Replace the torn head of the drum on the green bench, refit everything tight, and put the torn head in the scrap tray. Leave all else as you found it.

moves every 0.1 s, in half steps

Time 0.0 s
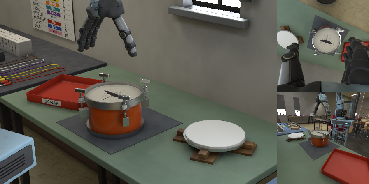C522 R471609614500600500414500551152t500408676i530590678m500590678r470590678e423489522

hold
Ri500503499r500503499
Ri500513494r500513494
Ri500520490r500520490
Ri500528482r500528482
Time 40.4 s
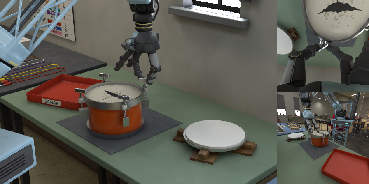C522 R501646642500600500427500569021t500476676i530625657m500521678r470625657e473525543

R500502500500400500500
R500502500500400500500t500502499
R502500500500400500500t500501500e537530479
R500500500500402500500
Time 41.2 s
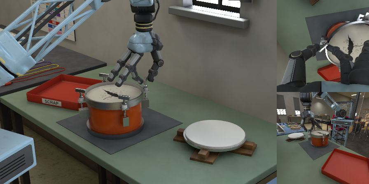C522 R501646642500600500418500443020t500478676i530625657m500521678r470625657e485535535

R500502500500524500500
R496502501500568500500
R498502500500582500500e476478515
R502502500500582500500
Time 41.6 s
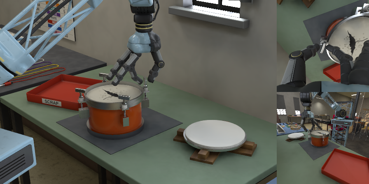C522 R501647642500600500407500463020t500478676i530625657m500521678r470625657e483533537

R500502500500578500500
R498500500500554500500
R498500500500524500500
hold
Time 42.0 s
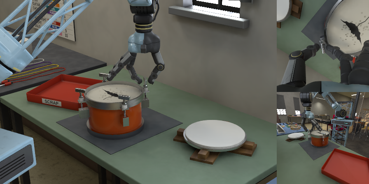C522 R501647642500600500400500509020t500478676i530625657m500521678r470625657e479530539

R502498500500500500500
R500498500
hold
Rt500503500m500496500
Rt500505500m500494500
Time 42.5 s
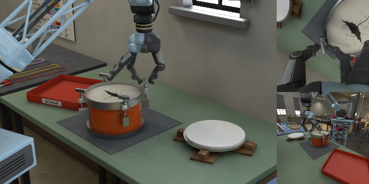C522 R501647642500600500400500509020t500478676i530625657m500521678r470625657e479530539

Rt500505500
Rt500505500m500494500
Rt500505500m500494500
Rt500505500m500499500
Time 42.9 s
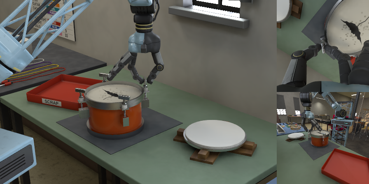C522 R501647642500600500400500509007t500484676i530625657m500515679r470625657e479530539

Rt500505500m500500499
Rt500508496i500498502m500484493r500498502
Rt500518491i500493506m500467483r500493506
Rt500527484m500454471
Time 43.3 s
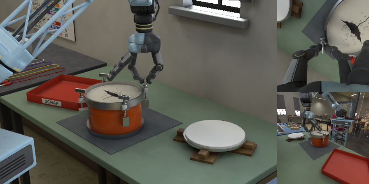C522 R501647642500600500400500509003t500487676i530623659m500513678r470623659e479530539

Rt500527484i500492506m500455471r500492506
Rt500527484i500492506r500492506
Ri500492506r500492506
Rt500526485i500492505m500455471r500492505
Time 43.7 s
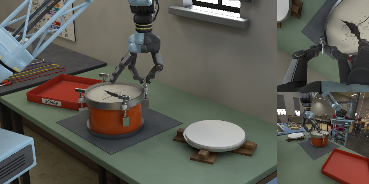C522 R501647642500600500400500509001t500488675i530613666m500513678r470613666e479530539

Ri500492505r500492505
Ri500492505r500492505
R500498500i500492505r500492505
Ri500492504r500492504
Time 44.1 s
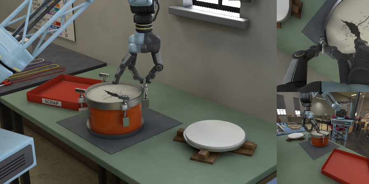C522 R501647642500600500400500509001t500488675i530604672m500513678r470604672e479530539

R502496500
hold
R500498500i500496502r500496502
hold
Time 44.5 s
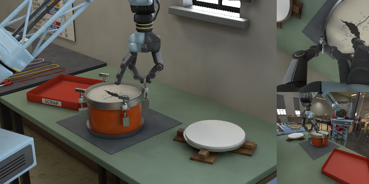C522 R501647642500600500400500509001t500488675i530598675m500513678r470598675e479529539

hold
R500502500
hold
R500502500
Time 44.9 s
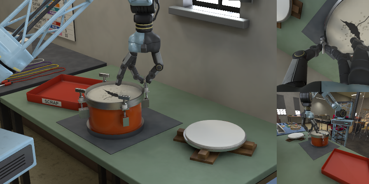C522 R501647642500600500400500509001t500488675i530595677m500513678r470595677e479530539

hold
hold
hold
Rt500514493m500475488
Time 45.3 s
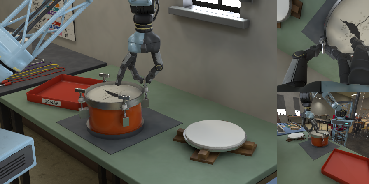C522 R501647642500600500400500509001t500488675i530595677m500513678r470595677e479530539

Rt500499500m500499500
Rm500501500
hold
Rt500500499
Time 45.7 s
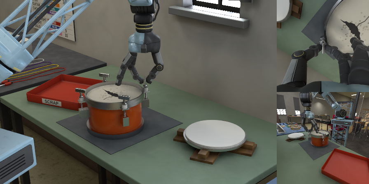C522 R501647642500600500400500509006t500486675i530595677m500515679r470595677e479530539

Rm500500499
Rt500495500i500502499m500504500r500502499
Rt500491500i500516491m500506499r500516491
Rt500491501i500519489m500506500r500519489
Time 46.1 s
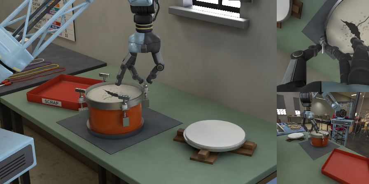C522 R501647642500600500400500509012t500482675i530598675m500518678r470598675e479530539

Rt500495501i500519488m500503500r500519488
Ri500515489r500515489
Ri500512491r500512491
Rm500499500
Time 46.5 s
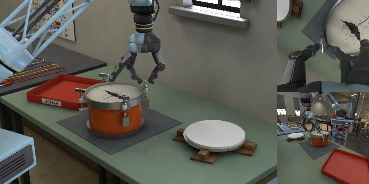C522 R501647642500600500400500509021t500477676i530620661m500521678r470620661e479530539

Ri500505496r500505496
hold
hold
R500484500
R498468498500504500500
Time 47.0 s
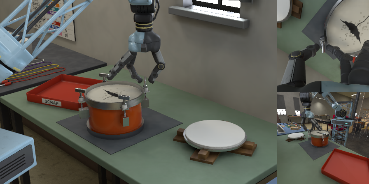C522 R501646642500600500400500509020t500477676i530624657m500520678r470625657e479529539

R491464498500522500500
R484474493500546500500
R476482492500570500500e466466502
R470480489500586500500
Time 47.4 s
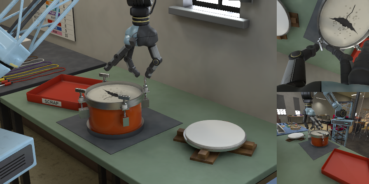C522 R498641641500600500407500536020t500477676i530625657m500520678r470625657e474523538

R463484487500594500500
R461492485500596500500
R459498485500596500500
R461500485500596502500
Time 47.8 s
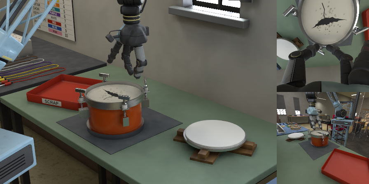C522 R490639638500600500456500590020t500477676i530625657m500520678r470625657e462514540

R461500485500596502500e451470509
R461500485500596500500e450470507
R461502485500596500500
R459500485500596500500
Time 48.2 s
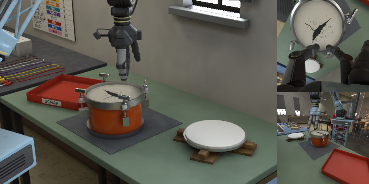C522 R482639635500600500522500598020t500477676i530625657m500520678r470625657e452508542

R461500485500596500500
R459500485500596500500
R459502485500596500500
R461500487500596502500
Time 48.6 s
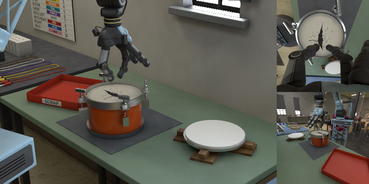C522 R474639632500600500578500563020t500477676i530625657m500520678r470625657e441503544

R461502485500596502500
R461500485500596500500e456482502
R459502485500596500500
R461500487500594500500
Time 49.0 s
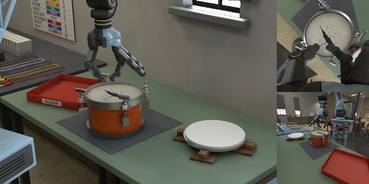C522 R466639629500600500600500501020t500477676i530625657m500520678r470625657e431499545

R461502487500592500500
R461502485500592500500
R461500485500592500500
R461500485500592500500
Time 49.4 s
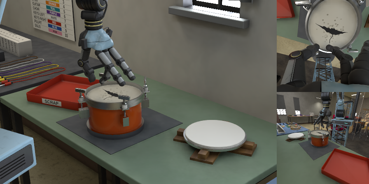C522 R459640627500600500585500447020t500477676i530625657m500520678r470625657e422496546

R461500487500592500500
R461502487500592500500
R463502487500592500500
R463502487500592502500e469492496
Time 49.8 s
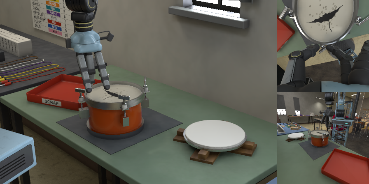C522 R451640624500600500529500404020t500477676i530625657m500520678r470625657e413494546

R463500487500588502500e470492493
R469500487498576500500e473494495
R476500490498558500500
R487502496498532500500
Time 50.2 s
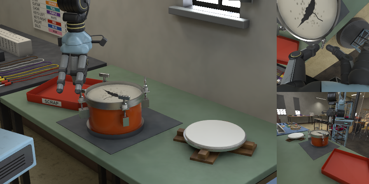C522 R445640622500600500484500401020t500477676i530625657m500520678r470625657e408493544

hold
R500500500500500500500
hold
hold
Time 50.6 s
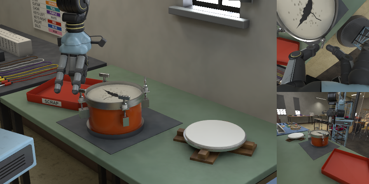C522 R444640622500600500479500402020t500477676i530625657m500520678r470625657e407493545

R502510498500492500500
R506526497500482500500
R505534495500456500500
R504532497500428500500
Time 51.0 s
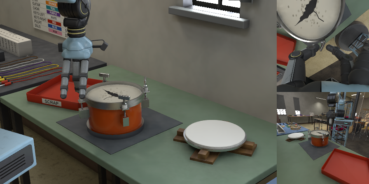C522 R445644621500600500493500400020t500477676i530625657m500520678r470625657e409494546

R500522500500406500500
R500510500500400500500
R500502500500398500500
R500500498500400500500
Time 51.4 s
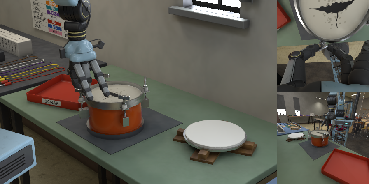C522 R445647621500600500563500422023t500476676i530625657m500522678r470625657e414495546

R500500498500398500500e534500486
R498500498500398500500
R499500496500398500500t500502499
R499500496500398500500
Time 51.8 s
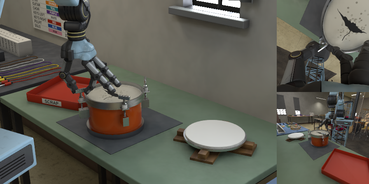C522 R445647621500600500596500473021t500476676i530625657m500521678r470625657e420495544

R500500498498398500500t500502499
R502500498498400500500
R502500498500400500500t500502500
R502500498500400502500e539506483
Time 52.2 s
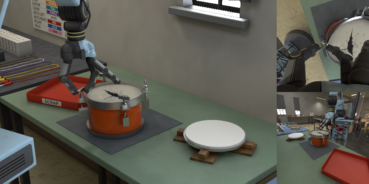C522 R445647621501600500587499550020t500477676i530625657m500521678r470625657e426496542

R502500498500398502500t500502500
R504500497498400500500
R502500498500400500500
R502500498500398500500
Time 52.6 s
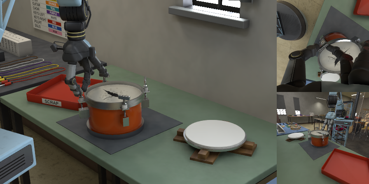C522 R445647621500600500534500594020t500477676i530625657m500521678r470625657e433497539

R502500500500398500500e544510486
R502492500500454500500
R502480500500532500500
R500468500500590500500
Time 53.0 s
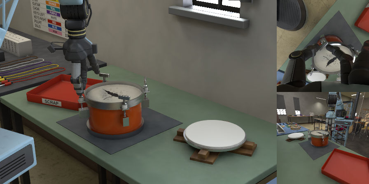C522 R445645621500600500521500598019t500478676i530625657m500521678r470625657e436497536

R498464500500608500500
R500472500500608500500t500499500
R500486500500602500500t500499500
R500496500500598500500
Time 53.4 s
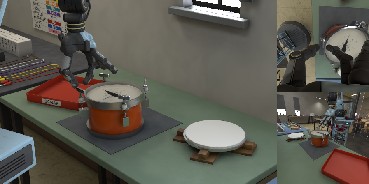C522 R445640621500600500581500559020t500477676i530625657m500521678r470625657e426494536

R500500500500596500500
R500500500500598500500e481498508
R500500500500598500500
R500500500500598500500
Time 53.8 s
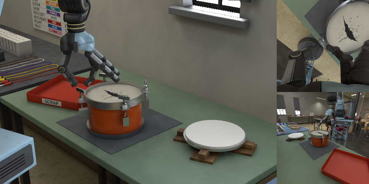C522 R445640621500600500600500494020t500477676i530625657m500521678r470625657e422493538

R500500500500596500500
R498500500500596500500
R500500500500598500500
R500500500500598500500
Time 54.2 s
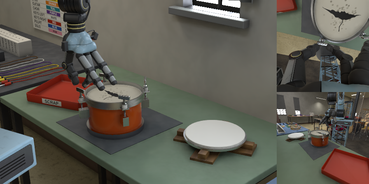C522 R445640621500600500580500439020t500477676i530625657m500521678r470625657e417493540

R500500500500598500500
R500500500500596500500
R500500500500596500500
R500508500500596500500e484504513
